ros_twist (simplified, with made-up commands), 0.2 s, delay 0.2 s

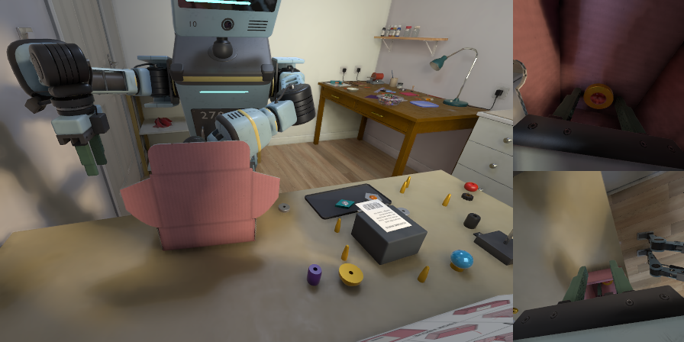R 562 -285 210, 0 1 -100, -100 -6 0, 40. L 550 -106 19, 1 -22 -97, 100 7 0, 63. Base. Camera 1083 19 476, -86 10 -49, 10 99 2

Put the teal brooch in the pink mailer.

right_twist: {linear: {x: 0.000, y: 0.000, z: 0.000}, angular: {x: 0.00, y: 0.00, z: 0.00}}
right_gripper: {position: 0.040}
left_twist: {linear: {x: -0.014, y: -0.001, z: 0.217}, angular: {x: 0.00, y: 0.00, z: 0.00}}
left_gripper: {position: 0.063}
cmd_vel: {linear: {x: 0.000, y: 0.000}, angular: {z: 0.00}}
